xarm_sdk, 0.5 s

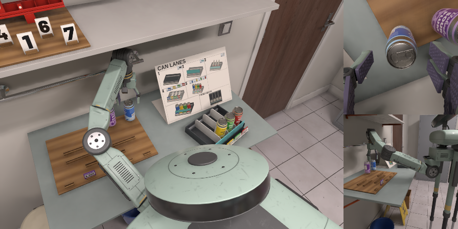R 746 -235 143, 0 -1 -100, 67 74 0, 77. Base. Camera 20 252 948, 47 -51 -72, -71 -71 4
arm.set_servo_cartesian([745.9, -235.1, 143.1, -179.9, 0.4, 138.0])
arm.set_gripper_position(546)
base.move(0.0, 0.0, 0.0)

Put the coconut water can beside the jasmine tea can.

arm.set_servo_cartesian([745.8, -234.7, 106.1, -180.0, 0.6, 138.0])
